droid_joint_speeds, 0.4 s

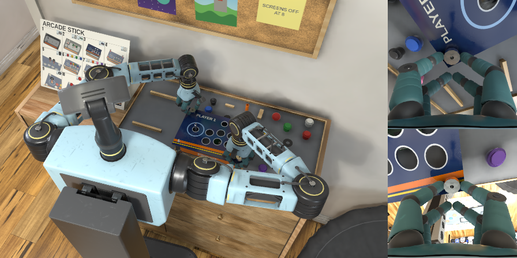R joints 64 92 -74 140 82 -83 154, 314 -305 88, 0 0 -100, -26 -96 0, 23, tips 19 -19 131, 19 20 131, -19 8 127, -19 -9 128. L joints 87 -5 -94 56 -91 85 -154, 512 -70 88, 0 0 -100, -82 58 0, 24, tips 18 19 131, 19 -21 131, -19 -8 127, -19 8 128. Torso joints 814. Base. Camera -392 -354 1227, 57 17 -81, 26 -96 -1

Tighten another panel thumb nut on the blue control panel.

[-0.08, 0.06, 0.09, -0.10, 0.04, 0.03, -2.33, 0.74, 0.000, -0.004, 0.000, 0.000, 0.001, 0.000, 0.000, 0.025, 0.008, 0.000, -0.025, 0.009, 0.01, 0.09, 0.00, 0.26, -0.02, 0.00, 2.34, 0.75, 0.000, 0.003, 0.000, 0.000, 0.001, 0.000, 0.000, -0.020, 0.006, 0.000, 0.021, 0.006, 0.000, 0.000, 0.000, 0.000]
